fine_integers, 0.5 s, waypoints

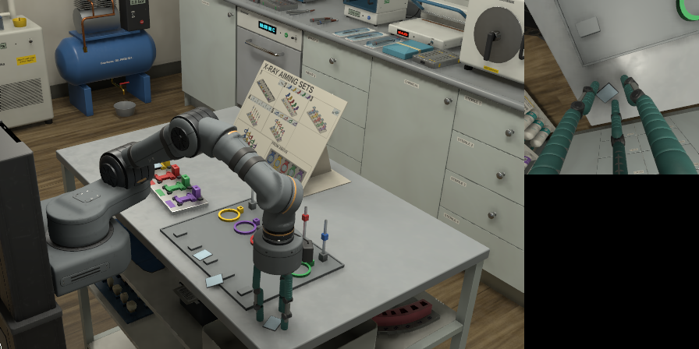R 316 -410 14, 0 -1 -100, 90 44 0, 51. Base. Camera -405 -1285 951, 54 70 -47, 80 -60 2
31612,-40998,1420,16576,26614,-64,5068,0,0,0

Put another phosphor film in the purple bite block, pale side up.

31701,-41048,1420,16568,26607,-69,3476,-6,-5,3
